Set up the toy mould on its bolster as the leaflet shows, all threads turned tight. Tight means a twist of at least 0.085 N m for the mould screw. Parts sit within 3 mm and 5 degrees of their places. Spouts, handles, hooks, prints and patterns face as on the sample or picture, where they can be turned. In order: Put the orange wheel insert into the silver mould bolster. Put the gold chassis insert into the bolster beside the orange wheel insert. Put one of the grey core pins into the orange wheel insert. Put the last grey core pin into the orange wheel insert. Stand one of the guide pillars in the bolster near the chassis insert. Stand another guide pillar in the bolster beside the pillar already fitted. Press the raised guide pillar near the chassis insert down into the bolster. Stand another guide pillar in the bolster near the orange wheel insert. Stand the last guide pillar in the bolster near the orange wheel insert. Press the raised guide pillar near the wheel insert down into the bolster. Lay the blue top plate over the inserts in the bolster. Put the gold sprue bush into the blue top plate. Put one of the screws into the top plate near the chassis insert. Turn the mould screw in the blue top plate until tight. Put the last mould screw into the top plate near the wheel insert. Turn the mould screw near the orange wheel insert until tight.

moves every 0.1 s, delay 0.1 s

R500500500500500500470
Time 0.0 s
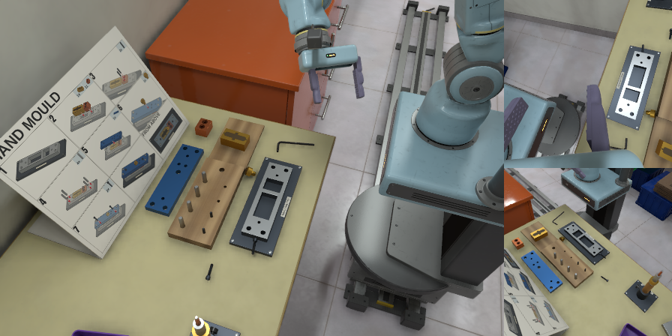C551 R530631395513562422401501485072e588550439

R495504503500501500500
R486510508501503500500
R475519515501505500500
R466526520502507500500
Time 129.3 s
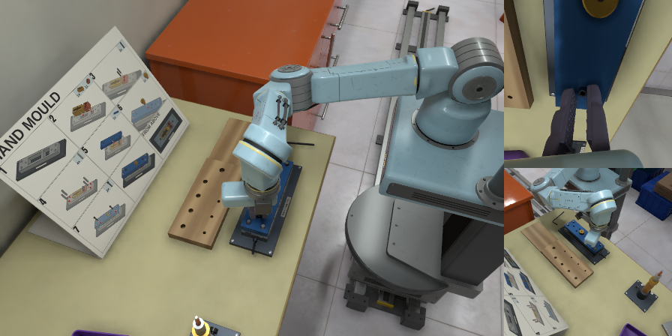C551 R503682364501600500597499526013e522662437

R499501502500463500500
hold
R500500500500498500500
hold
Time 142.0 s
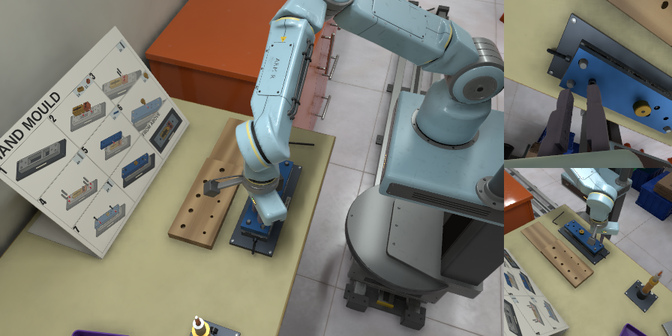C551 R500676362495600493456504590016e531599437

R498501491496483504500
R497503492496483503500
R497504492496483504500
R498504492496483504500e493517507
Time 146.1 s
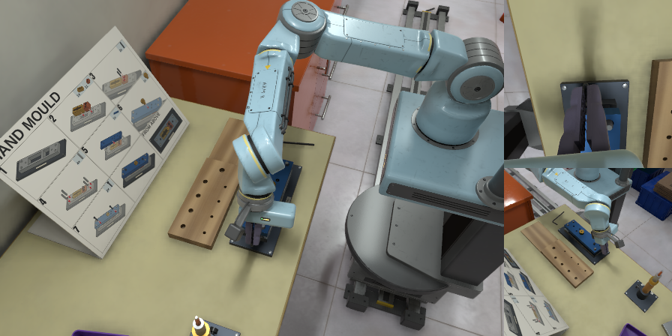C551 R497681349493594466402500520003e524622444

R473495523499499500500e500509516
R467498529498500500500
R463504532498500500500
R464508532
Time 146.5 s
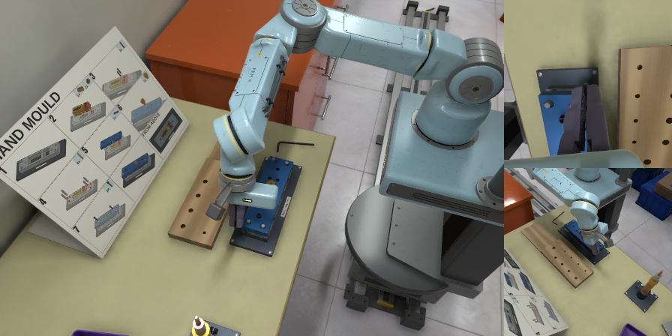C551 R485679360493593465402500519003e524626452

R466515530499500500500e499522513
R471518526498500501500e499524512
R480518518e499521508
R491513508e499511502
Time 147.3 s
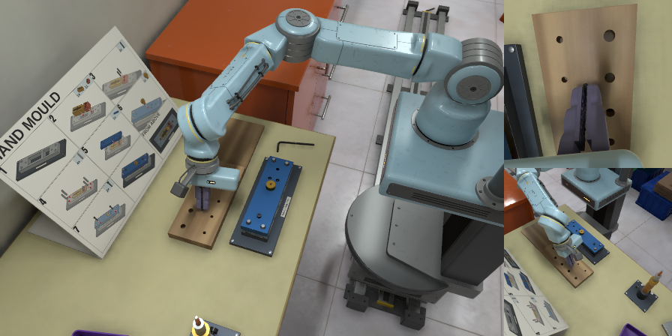C551 R470688373493592463402500519003e523637457

R500500500
R500502500
R500504500
hold
R500502500
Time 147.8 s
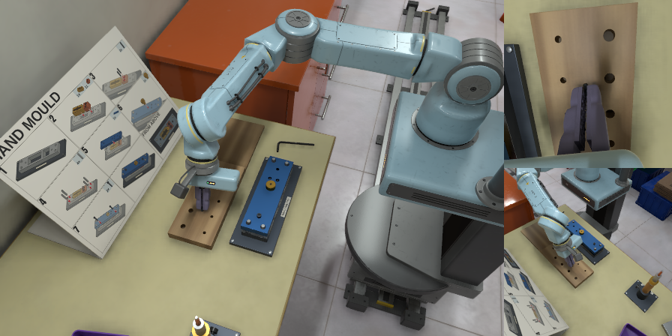C551 R470689373493592463402500519003e523637456

hold
hold
hold
R500500500500500500510
R500500500500500500506
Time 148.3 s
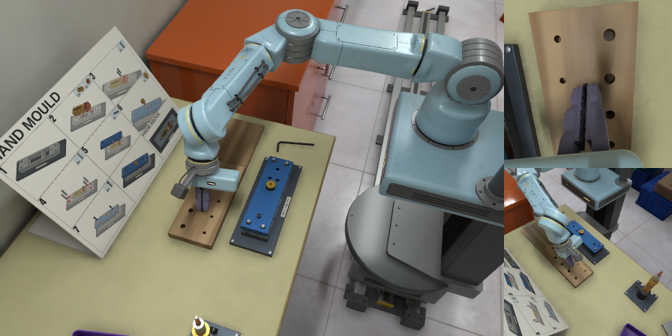C551 R470689373493592463402500519003e523637457

hold
hold
R499499500
R498498500
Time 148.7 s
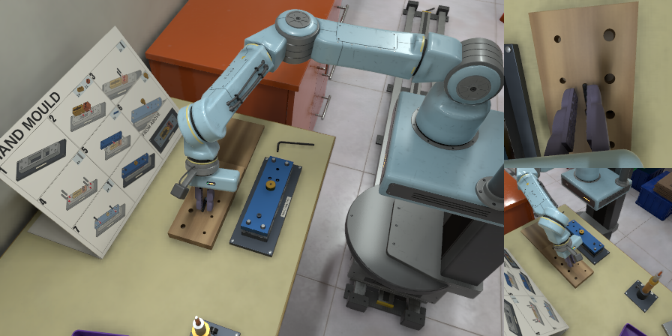C551 R469689374493592463402500519012e523637456

hold
R499499500
hold
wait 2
R500498500
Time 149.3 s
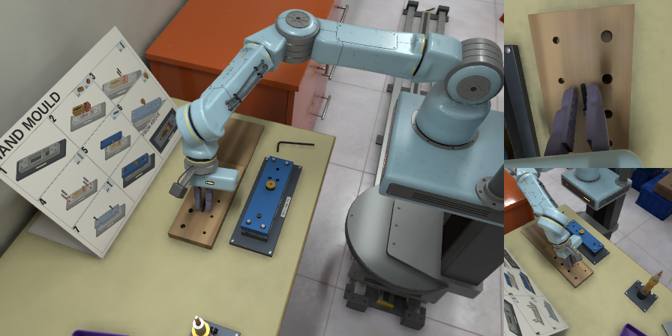C551 R469689374493592463402500519012e523637456

R500495500
R500493500
R500492500500500500509
R500494502497500500500
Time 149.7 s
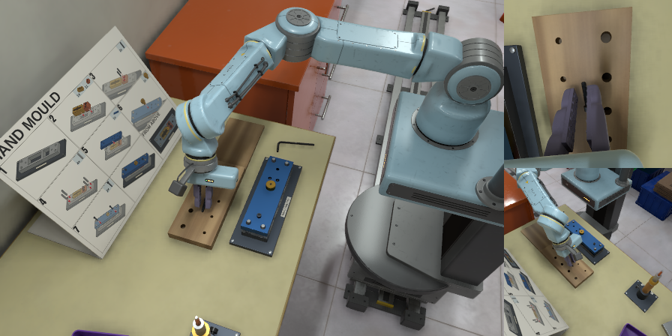C551 R469686374493592463402500519013e523635456

R500496505493500501500
R500498510489501502500
R501497511487502502500
R501497510488502502500e507521526
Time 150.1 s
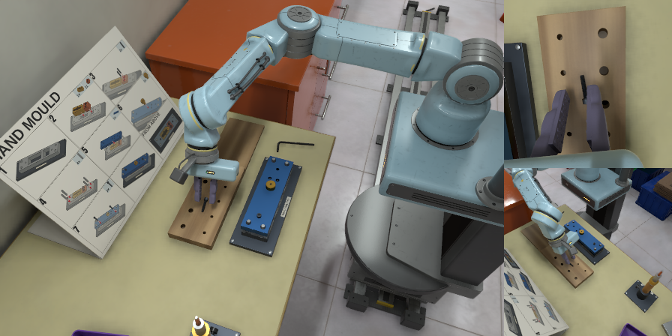C551 R469684377490586450402500520021e526640465

R500498507491501501500e505518517
R500499503495501501500
hold
hold
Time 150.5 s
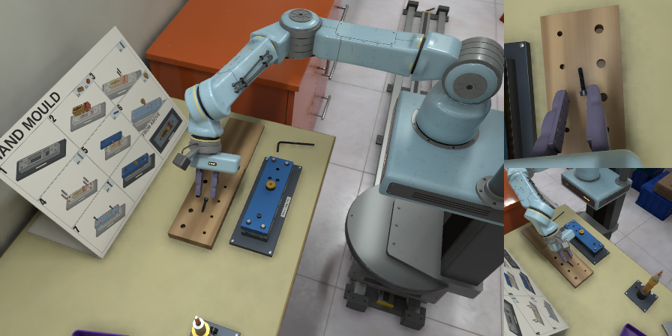C551 R469684379488581443402501522021e527644471

hold
R500505500
R500509500
R501511500
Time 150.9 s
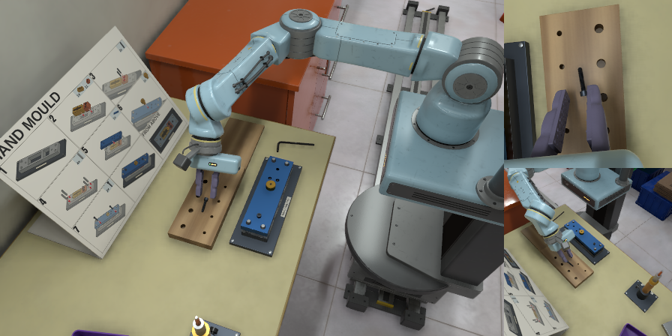C551 R469686379488581443402501522021e527645471

R502510500
R502508500
R501505500
R501502500
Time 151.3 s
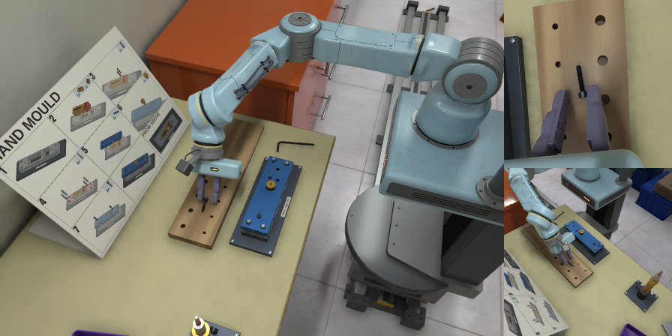C551 R470689379488581443402501522021e527647471

hold
hold
R500500499500499499479
hold
R500500500500500500500
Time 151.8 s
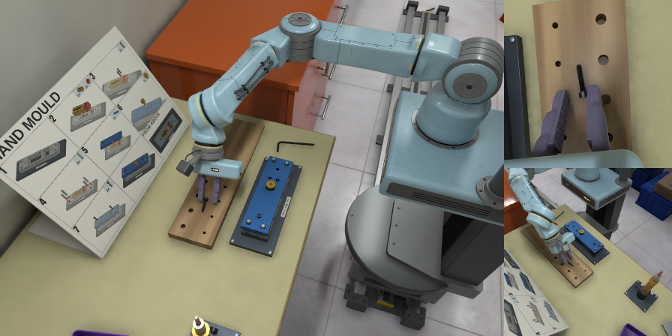C551 R470689379489581443402501521016e527647471

hold
hold
hold
hold
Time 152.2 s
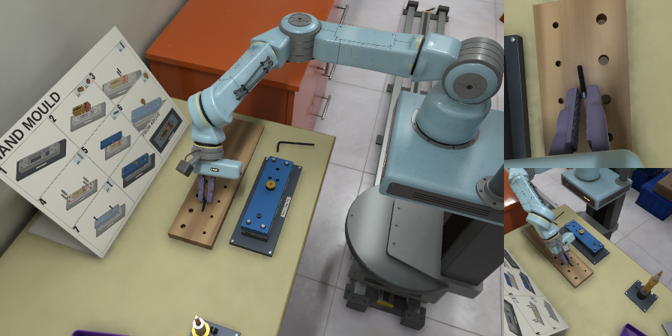C551 R470689379488581443402501521008e527647471

hold
R500497500
R500494500
R500491500
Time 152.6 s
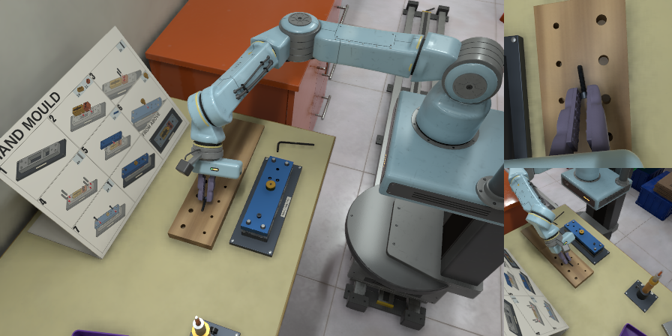C551 R470688379488581443402501521008e527646471

R501490500
R503492501503498502500
R506495502506495504500
R511496504510492505500
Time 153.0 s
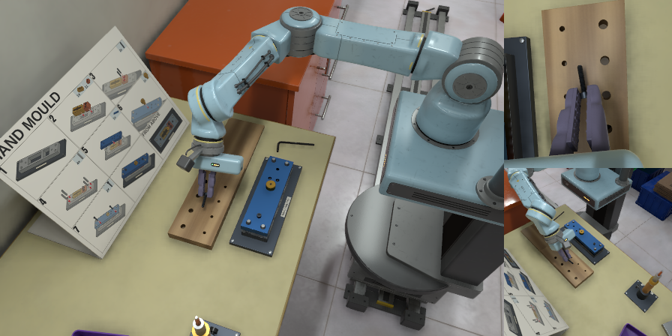C551 R471685379488583446402497518008e527642471

R514495506513490506500e500484498
R515494506514489507500e501481498
R514494505513489508500
R515493506513488508500
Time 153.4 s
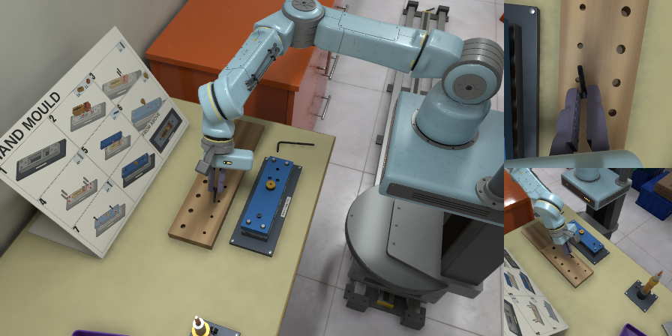C551 R478682381486591461401485501008e528634470

R514494506514488507500
R514495506514489507500
R514495506514489508500
R514496507514489508500
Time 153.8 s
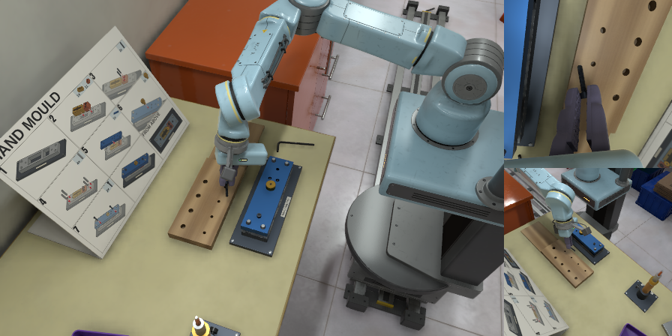C551 R484680384481595478405476479008e529624469

R514496506514489508500e502482494
R514496505514489507500
R514495506514489507500
R514495505513489508500
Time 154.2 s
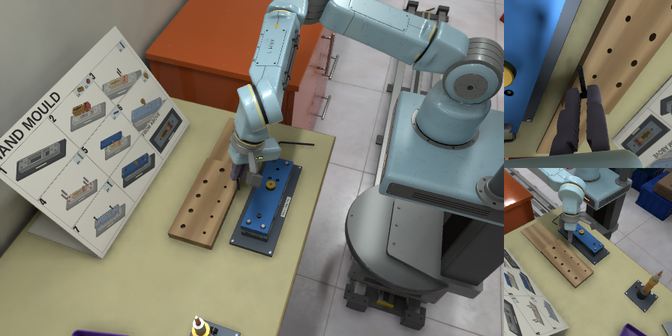C551 R490678387472596494413472459008e530615466

R514495505513489508500
R514495506514489507500e504483491
R514494506514489507500
R514495505513489508500
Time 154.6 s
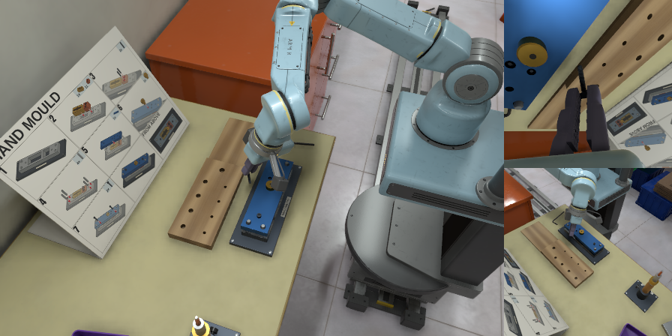C551 R496676389461592507425473439008e532608462

R514495504514489508500
R513495505514489508500
R513495505514489508500e504485489
R514496505513489507500
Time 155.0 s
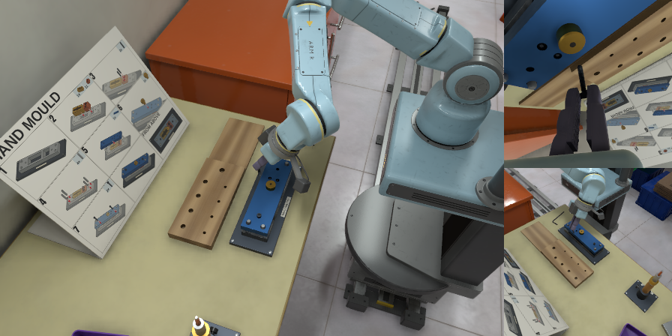C551 R502673391448584518440479423008e534600457

R513497505513489507500
R513496505514489508500
R513497504514489508500
R514497504513490507500e503490484
